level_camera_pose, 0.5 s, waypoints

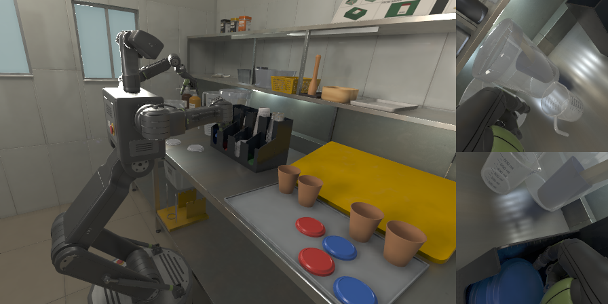R -1 419 1414, 16 99 -4, 24 0 97, 51, tips 15 1 125, 15 91 125, 6 44 67, -10 41 59, -21 41 54. L -231 216 1590, -7 99 15, -88 1 -48, 69, tips 15 12 123, 15 -101 125, 6 -43 74, -9 -41 66, -21 -39 59. Base. Camera 512, 2 36 93, 100 -6 0
R500605604516599496524500597051t500500500i500500500m500500500r500500500l500500500 L442554647493599515412501452069t500500500i500500500m500500500r500500500l500500500 B500500500

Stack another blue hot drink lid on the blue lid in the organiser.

R500619604516599496524500597036t500506501i501494501l501499501 Li500496498r500501499l501500499
